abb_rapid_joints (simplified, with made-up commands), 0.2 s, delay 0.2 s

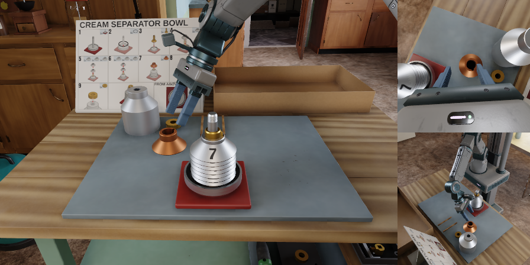R joints -30 40 0 82 35 62 75, 518 396 106, -24 44 -87, 89 46 -1, 62. Torso joints 459. Base. Camera -69 308 393, 87 6 -50, 5 -100 -3
MoveAbsJ [-30.4,40.4,-0.4,81.7,34.9,61.9,74.9], v10, fine, tool0;
g_MoveTo 61.9;
Set_torso [458.6];
Set_base [0.0,0.0,0.0];

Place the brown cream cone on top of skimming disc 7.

MoveAbsJ [-31.7,44.8,-0.1,77.1,35.1,60.9,76.3], v100, fine, tool0;
Set_base [-0.2,0.0,0.0];
